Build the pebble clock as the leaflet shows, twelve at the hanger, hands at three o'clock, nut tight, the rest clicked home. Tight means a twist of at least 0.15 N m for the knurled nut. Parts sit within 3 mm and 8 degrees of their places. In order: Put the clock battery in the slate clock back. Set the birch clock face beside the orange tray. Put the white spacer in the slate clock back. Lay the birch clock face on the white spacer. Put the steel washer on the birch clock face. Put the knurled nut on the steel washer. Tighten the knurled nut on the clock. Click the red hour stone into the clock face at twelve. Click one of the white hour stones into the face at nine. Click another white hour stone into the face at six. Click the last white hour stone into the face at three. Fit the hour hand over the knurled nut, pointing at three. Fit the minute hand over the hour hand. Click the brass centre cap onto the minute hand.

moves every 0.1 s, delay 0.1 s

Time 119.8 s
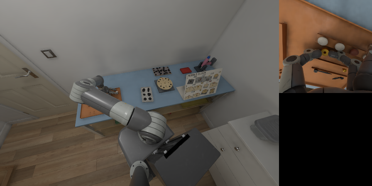C557 R407728393500600500585501552017t500477659i530625657m500518661r470624657e431597320 E466557

Rt500501498i500494505m500496497r500494505
Ri500493506r500493506
Rt500503498i500492506m500495498r500492506
Ri500492506r500492506
Ri500492506r500492506
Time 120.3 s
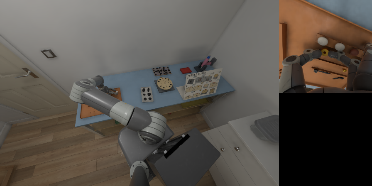C557 R407728393500600499585501552017t500477658i530617663m500517660r470616664e431597320 E466557

R500499500i500493505r500492505
R500497500i500493505r500494504
R500495500
R500493500i500496502r500497502
R501491500
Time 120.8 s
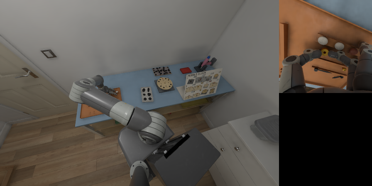C557 R407727393500600500585500552017t500477658i530607670m500517660r470608670e431596320 E466557

R500489500
R500487500
R500489500
R500491500
R500494500
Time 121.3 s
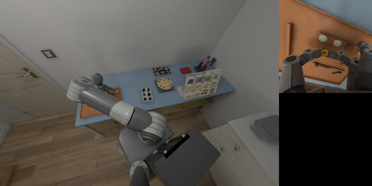C557 R407721393500600500585501552017t500477658i530605671m500517660r470606671e432591319 E466557

hold
hold
hold
R509494502500497500500
R519487505500494500500
R530482508500490500500
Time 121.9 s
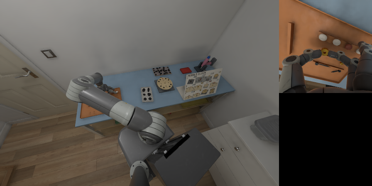C557 R408720393500600499585500553017t500477658i530605671m500517660r470606671e432589319 E466557

R538481510500485500500
R542479511500481500500e518472513
R546478512500479499500
R548479512499477499500
R548481512499475500500
